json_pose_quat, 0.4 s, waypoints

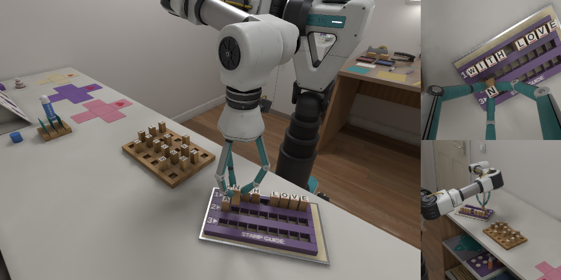R 616 35 97, 1 1 -100, 57 82 1, 18, tips 0 -15 199, 13 8 200, -14 8 200. Base. Camera 950 220 477, -66 -51 -56, -61 79 0
{"arm": {"position": [0.616, 0.035, 0.097], "rotation": [0.002, 0.297, 0.955, 0.006], "gripper": 0.018, "thumb": [0.000, -0.015, 0.199], "index": [0.013, 0.008, 0.200], "middle": [-0.014, 0.008, 0.200]}, "base": [0.000, 0.000, 0.000]}

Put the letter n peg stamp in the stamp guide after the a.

{"arm": {"position": [0.616, 0.035, 0.061], "rotation": [0.002, 0.296, 0.955, 0.006], "gripper": 0.004, "thumb": [0.000, -0.011, 0.198], "index": [0.008, 0.004, 0.198], "middle": [-0.008, 0.004, 0.198]}, "base": [0.000, 0.001, 0.000]}
